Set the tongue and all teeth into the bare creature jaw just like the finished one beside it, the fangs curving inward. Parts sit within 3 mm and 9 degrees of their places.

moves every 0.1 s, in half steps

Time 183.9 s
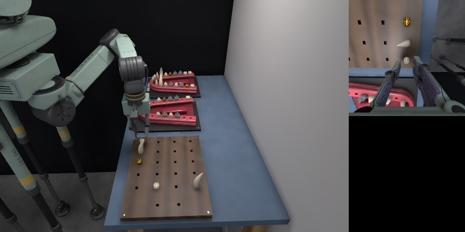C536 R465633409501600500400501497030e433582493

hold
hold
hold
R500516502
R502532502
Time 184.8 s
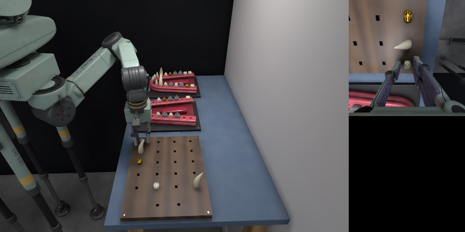C536 R466642409500600500400500497030e434585493

hold
R500502500
hold
hold
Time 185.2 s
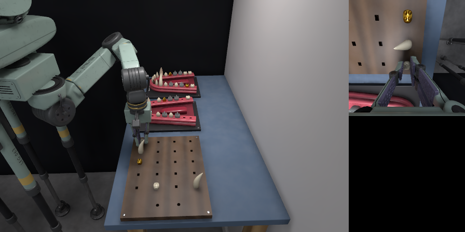C536 R466642409500600500400500497016e434585493

hold
R500498500
R500488500
R500474500
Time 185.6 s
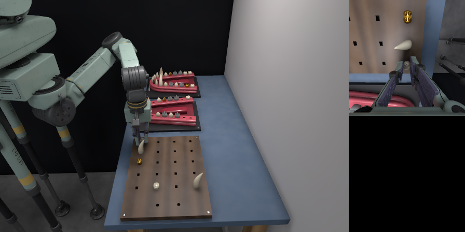C536 R466640409500600500400500497016e434585493

R500454500
R501438504
R510430516500508500500
R520432535500522502500
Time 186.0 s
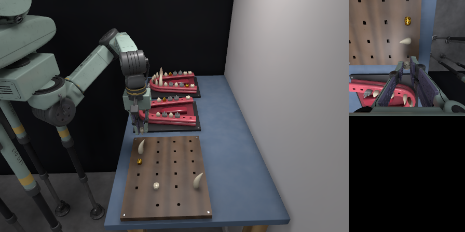C536 R467628411500600500400500501016e432582493

R537446558500538502500
R547462578500550500500
R556482591500558500500e479532529
R559496598502562500500e469516527
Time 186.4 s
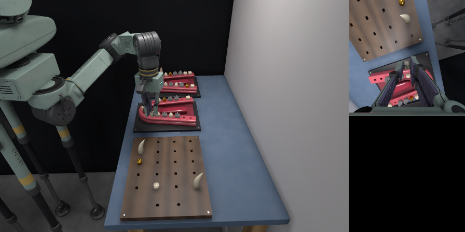C536 R477621427499600499407500536016e430588498

R562500601502566500500e464502522
R560502600502564498500e465496518
R560502602502564498500e472498514
R560502600502564498500e481498508
